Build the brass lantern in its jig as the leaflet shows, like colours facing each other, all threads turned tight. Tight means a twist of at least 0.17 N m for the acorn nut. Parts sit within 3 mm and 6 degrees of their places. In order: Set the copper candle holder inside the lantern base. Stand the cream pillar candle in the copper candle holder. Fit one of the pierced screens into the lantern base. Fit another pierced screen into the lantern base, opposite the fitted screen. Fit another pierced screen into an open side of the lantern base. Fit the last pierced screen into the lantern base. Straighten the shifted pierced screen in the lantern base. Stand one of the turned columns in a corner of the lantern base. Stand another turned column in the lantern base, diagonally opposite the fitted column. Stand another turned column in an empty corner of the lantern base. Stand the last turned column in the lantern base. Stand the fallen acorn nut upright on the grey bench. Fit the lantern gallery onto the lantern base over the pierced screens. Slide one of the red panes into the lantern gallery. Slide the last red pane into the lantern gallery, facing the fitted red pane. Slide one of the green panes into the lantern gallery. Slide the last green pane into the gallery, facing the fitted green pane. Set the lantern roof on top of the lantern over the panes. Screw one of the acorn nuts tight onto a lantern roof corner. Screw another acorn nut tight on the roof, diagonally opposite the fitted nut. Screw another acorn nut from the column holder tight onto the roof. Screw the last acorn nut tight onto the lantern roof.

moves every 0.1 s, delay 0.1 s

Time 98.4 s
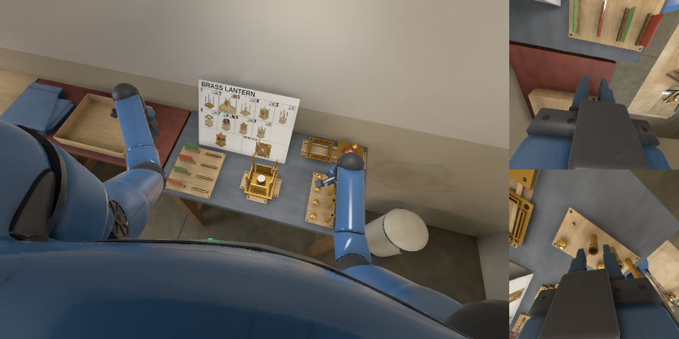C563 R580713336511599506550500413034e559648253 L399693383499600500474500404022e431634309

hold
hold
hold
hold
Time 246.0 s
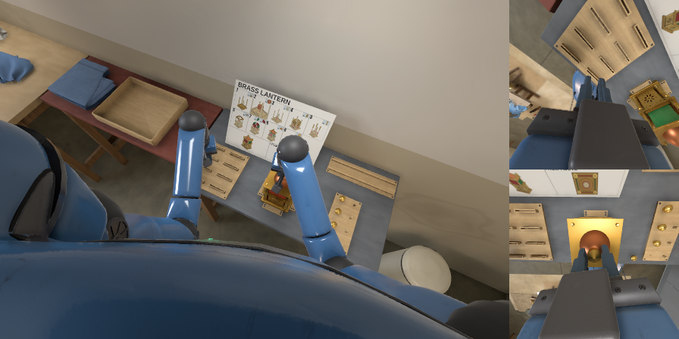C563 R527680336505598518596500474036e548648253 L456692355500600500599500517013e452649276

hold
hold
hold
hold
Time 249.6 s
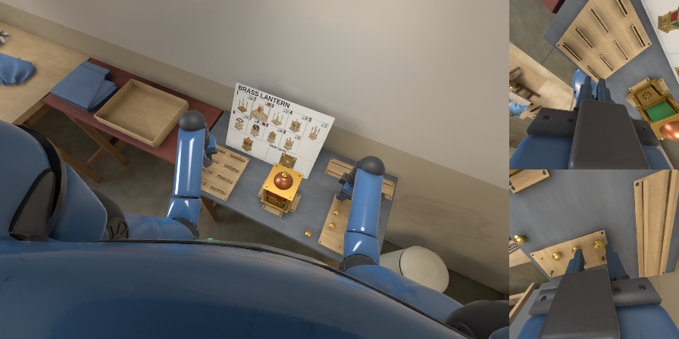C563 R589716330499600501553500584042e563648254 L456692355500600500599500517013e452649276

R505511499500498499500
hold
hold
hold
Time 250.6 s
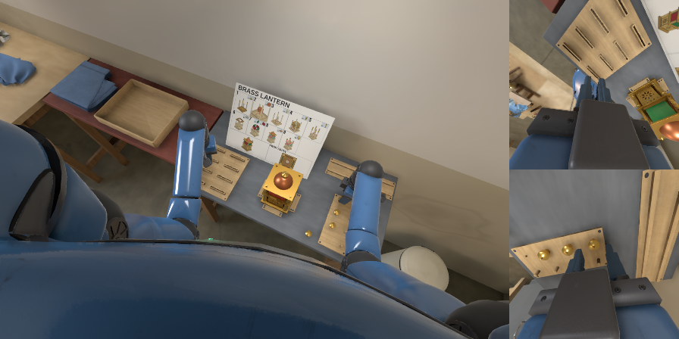C563 R592721329500600500549500587042e564647256 L456692355500600500599500517013e452649276

hold
hold
R500508499
R500517500
R500519500
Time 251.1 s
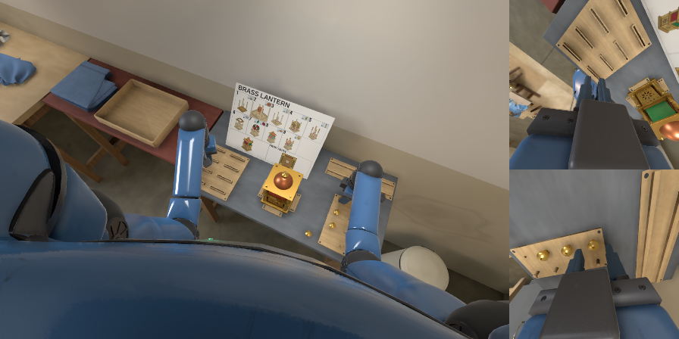C563 R592723329500600500549500587042e564647256 L456692355500600500599500517013e452649276

R500517500
R500510500
R500503500
hold
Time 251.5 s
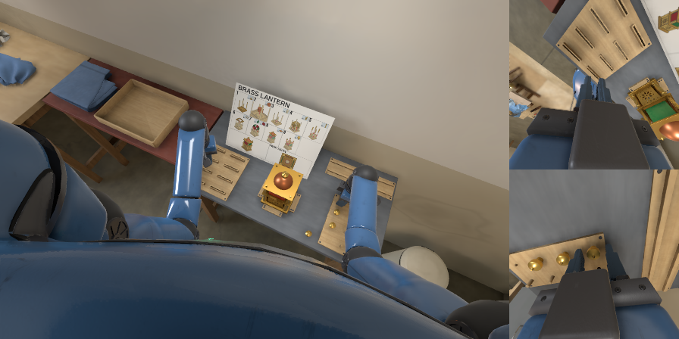C563 R592730329500600500549500587042e565646258 L456692355500600500599500517013e452649276

R499499500500500500460
R500499500500500500460
R500500500500500500460
hold
R500500500500500500463
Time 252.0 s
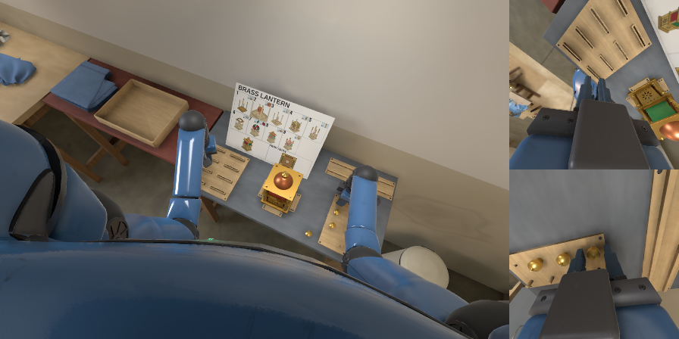C563 R591730329500600500549500587025e565646258 L456692355500600500599500517013e452649276

hold
hold
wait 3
R500491500500495500500
R499483500500489500500
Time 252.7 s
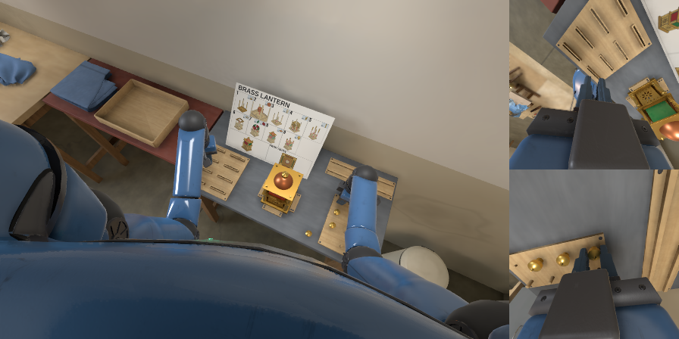C563 R591730329500600500549500587024e565646258 L456692355500600500599500517013e452649276

R496478501500485500500
R493475502500483500500
R489475503500482500500
R485477504500482500500
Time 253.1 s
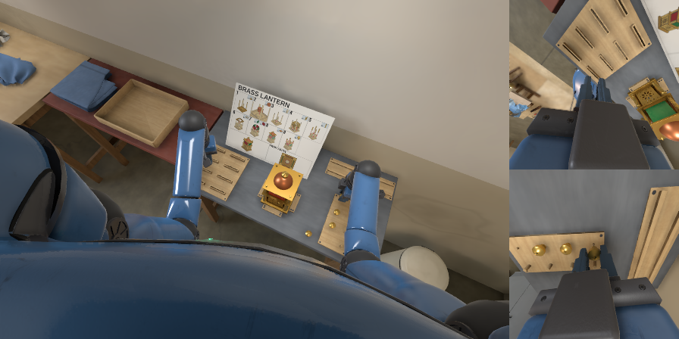C563 R590721330500600500529500596024e564647256 L456692355500600500599500517013e452649276

R482478506500482500500
R480480506499482500500
R478481507499482500500
R477481508500482500500
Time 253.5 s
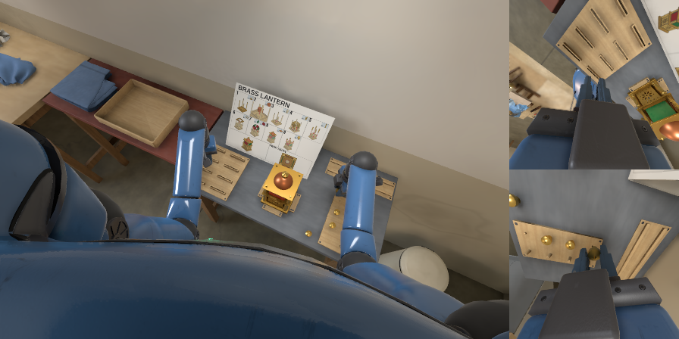C563 R582711332501600500501500600024e562647255 L456692355500600500599500517013e452649276

R477482507500482501500
R477482507500481501500
R476482508500481500500
R476482508500482500500
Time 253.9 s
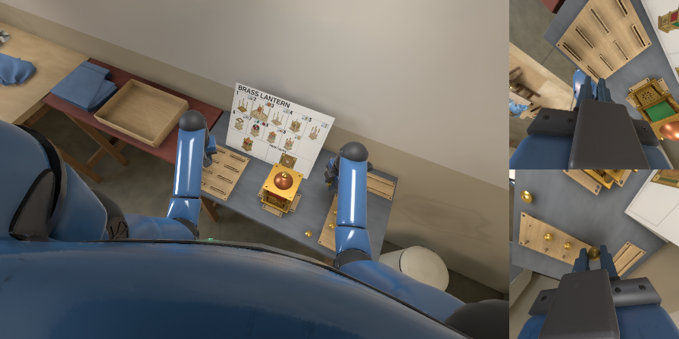C563 R572703336500600500472500596024e559647257 L456692355500600500599500517013e452649276

R476482507500482500500
R476483507500482500500
R476484507500482501500
R476484508500482501500
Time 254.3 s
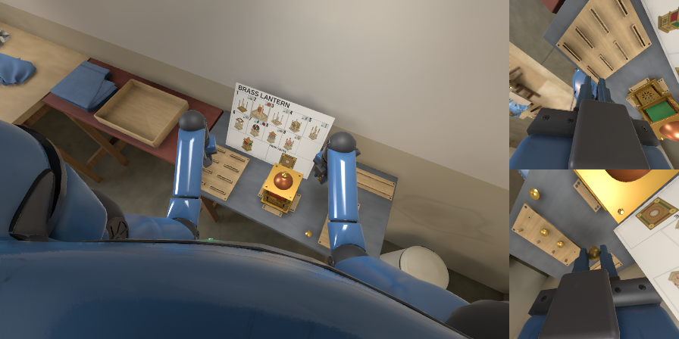C563 R560694340501600500443500582024e556646261 L456692355500600500599500517013e452649276

R476486508500482500500
R475487508500482500500
R474488508500482500500
R474490508500482500500
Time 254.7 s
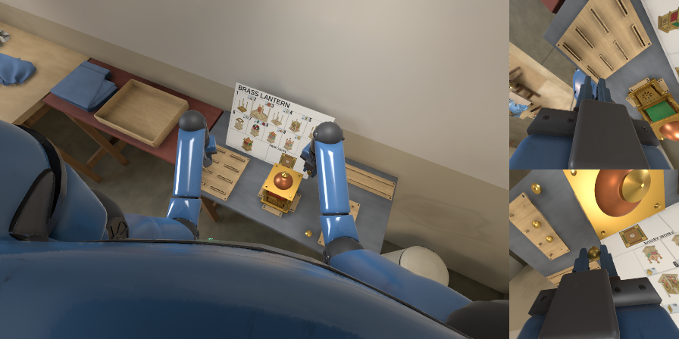C563 R550689343501600500425500566024e554645264 L456692355500600500599500517013e452649276

R474492508500482500500
R473494508500482500500
R472496509500482501500
R471498509500482501500
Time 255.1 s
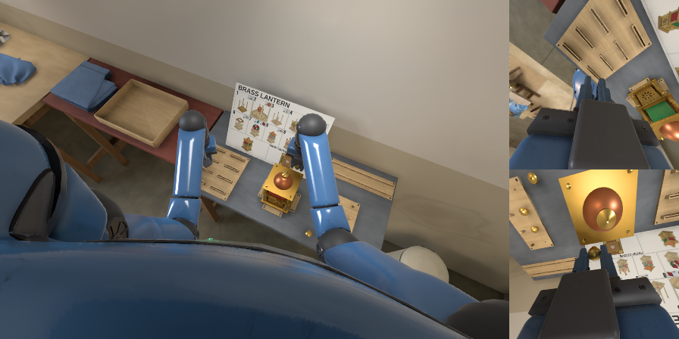C563 R538685347501600500409501542024e550643269 L456692355500600500599500517013e452649276

R471500509500482500500
R473502508500483500500
R479505507500487500500
R486508504500491500500
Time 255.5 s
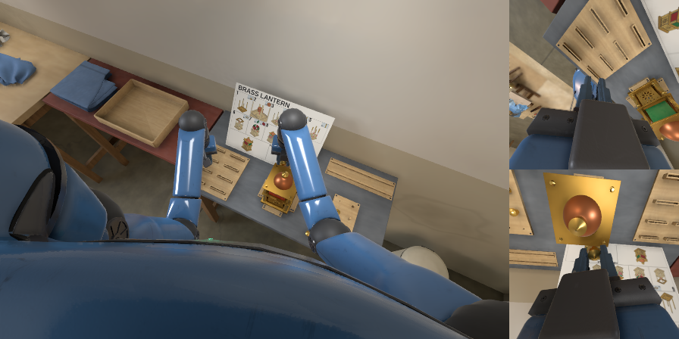C563 R525686350501600500401501516024e545640274 L456692355500600500599500517013e452649276

R494506501
R499502500
R500499500500500501500
hold
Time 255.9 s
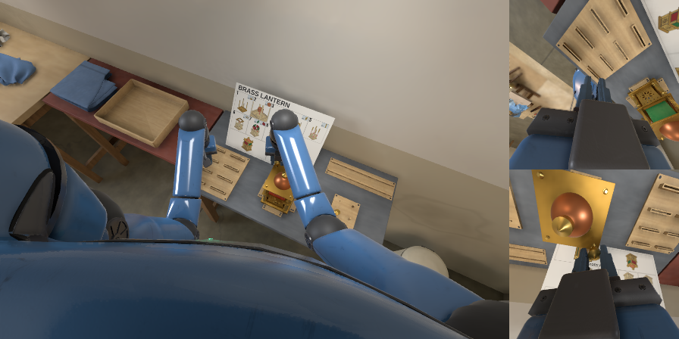C563 R522688352501600500400501508024e543639275 L456692355500600500599500517013e452649276

hold
R500500500
hold
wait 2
R501500499
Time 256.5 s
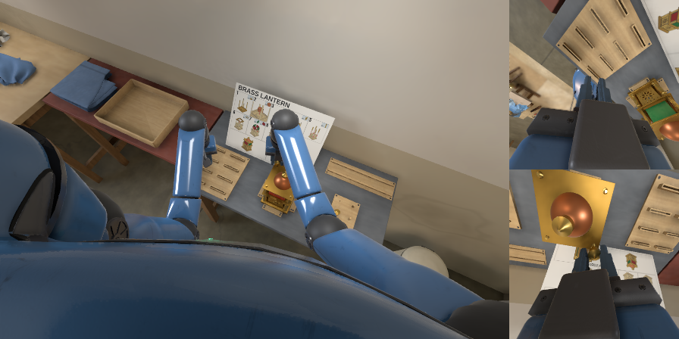C563 R522688352500600500400500508024e543639276 L456692355500600500599500517013e452649276

R501502499
R500504499
R500505499
R500505499501500500500
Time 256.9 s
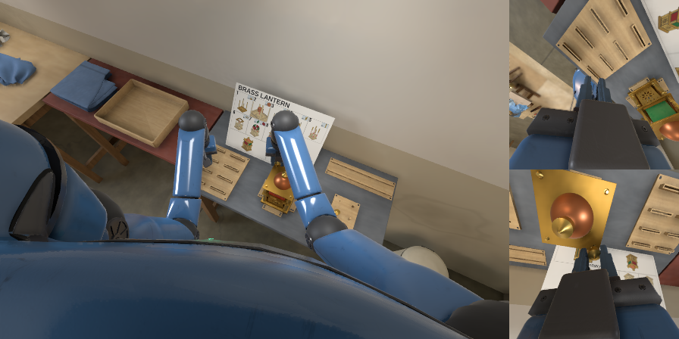C563 R522689352500600500400500508024e543639275 L456692355500600500599500517013e452649276

R500505499
R500503499
hold
hold
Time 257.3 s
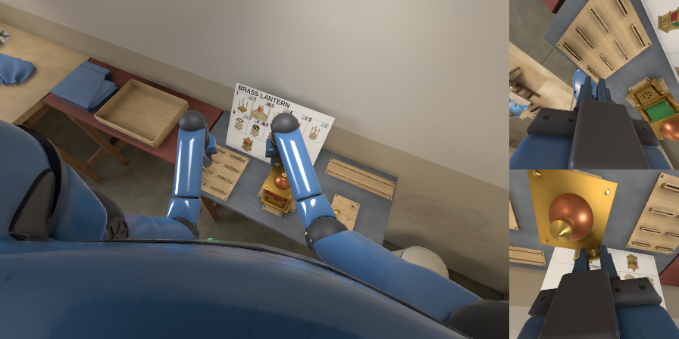C563 R522691352500600501400500508024e543639275 L456692355500600500599500517013e452649277

hold
hold
hold
hold
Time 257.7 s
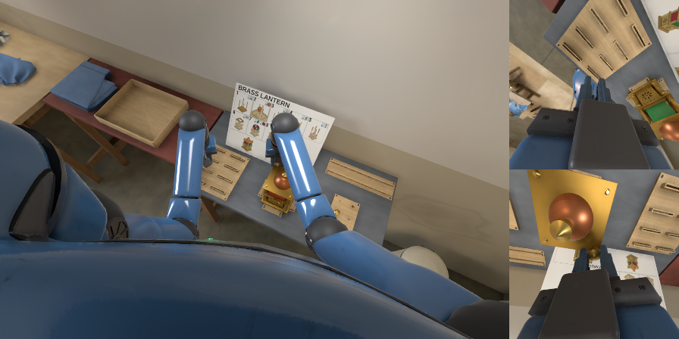C563 R522691352500600501400500508024e544639275 L456692355500600500599500517013e452649277

R500500500
hold
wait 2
R500501500500523500506
R500502499500546500500
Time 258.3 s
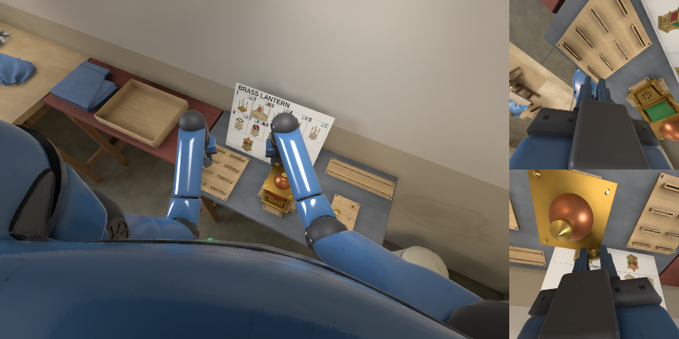C563 R522691352500600501401500513024e543639275 L456692355500600500599500517013e452649276

R500503499500554500500
R500503499500555500500
R500503499500555500500
R500503500500554501500
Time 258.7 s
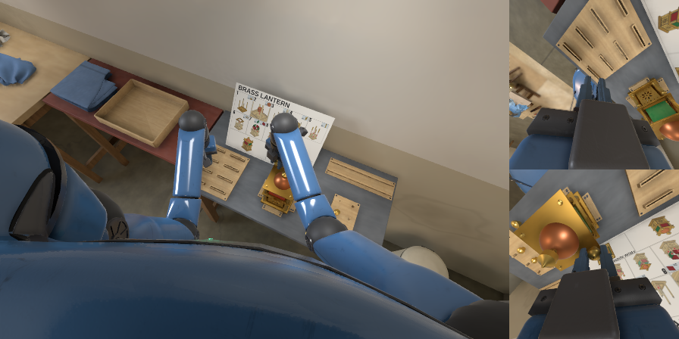C563 R522691352501600501441500581024e543639275 L456692355500600500599500517013e452649277

R500503500500555501500
R500503500500555500500
R500502500499555500500
R500502500500555501500
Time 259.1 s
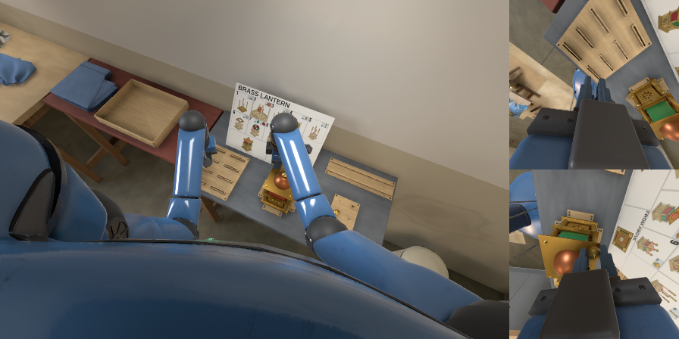C563 R522691352501600501521499598024e543639275 L456692355500600500599500517013e452649277

R500502499500554500500
R500502499500555500500
R500502499500555500500
R500502499500555501500
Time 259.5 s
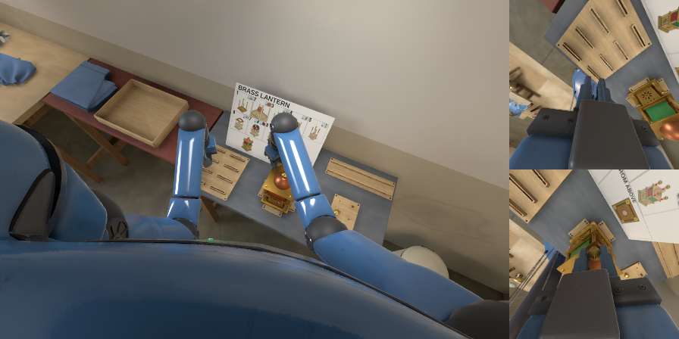C563 R522691352501600501586499550024e543639275 L456692355500600500599500517013e452649276

R500502499500555501500
R500502499500554500500
R500502499500555500500
R500502499500555501500
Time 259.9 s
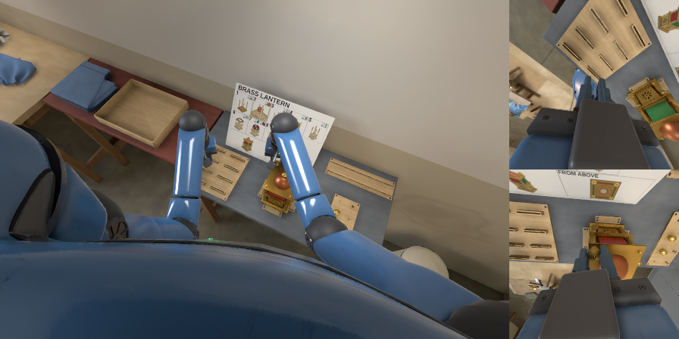C563 R522691352501600501592500460024e543639275 L456692355500600500599500517013e452649276

R500502499500555501500
R500502499500555500500
R500502499500555500500
R500502499500555500500
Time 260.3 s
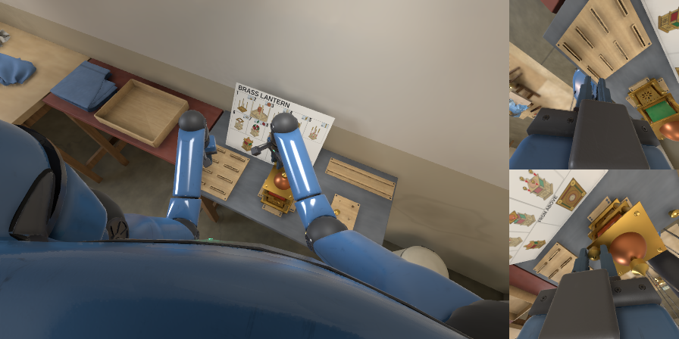C563 R522691352501600501541500409024e543639275 L456692355500600500599500517013e452649277

R500502499500554501500
R500502499500554501500
R500502499500555500500
R500503499500553500510
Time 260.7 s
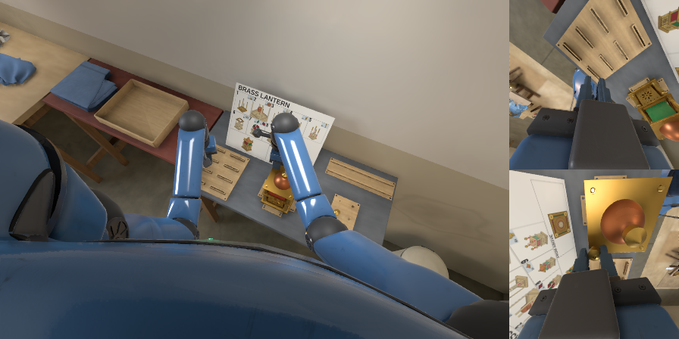C563 R522691352500600500461500408024e544639275 L456692355500600500599500517013e452649277

R500503499500541500507
R500503499500523500500
R500502499500490500500
R500502500500460500500
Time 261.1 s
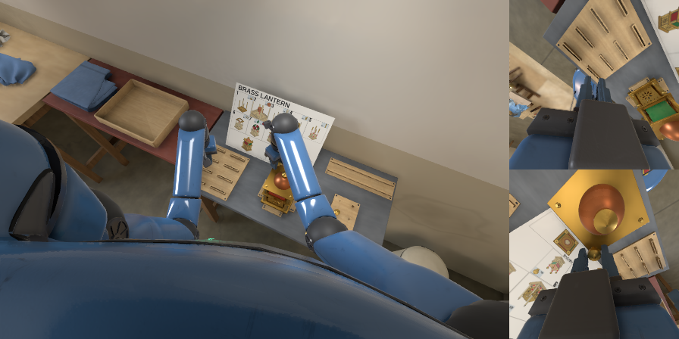C563 R522692351500600500424501435034e543639275 L456692355500600500599500517013e452649277

R500500501500448500500
R500499500500446500500
R500499499500446499500
R500499499500446499500
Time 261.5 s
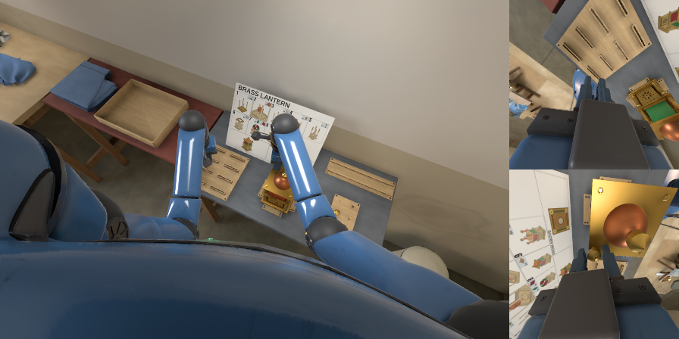C563 R522692351500600501492501400031e544639274 L456692355500600500599500517013e452649276

R500499500499446500500
R500500501499446500500
R500500500500446500500
R500499500500445500500
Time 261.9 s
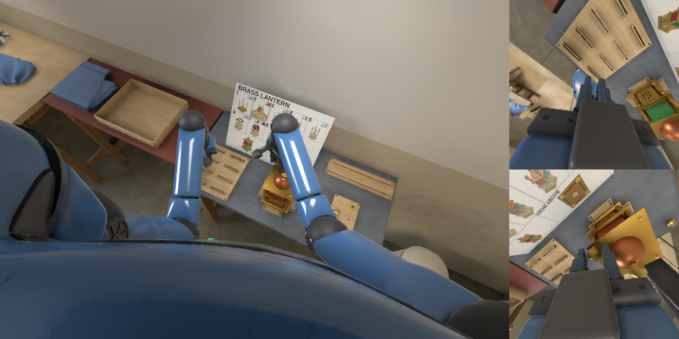C563 R522692352500600500568500427031e543639275 L456692355500600500599500517013e452649276

R500499500500445500500
R500500500500446500500
R500500499500446499500
R500499499500446499500
